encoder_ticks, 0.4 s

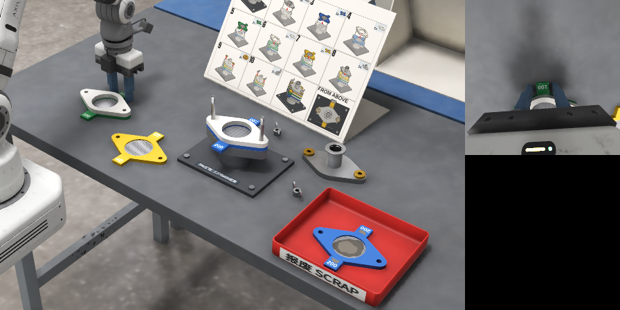R joints -7 32 118 0 30 11, 517 57 12, 0 0 -100, -7 -100 0, 40. Torso joints 507. Base. Camera -645 -1010 978, 68 44 -59, 56 -83 2
1967,2410,3393,2049,2389,2172,40,507,0,0,2048

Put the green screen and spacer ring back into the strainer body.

1967,2410,3393,2048,2390,2172,0,507,0,0,2048
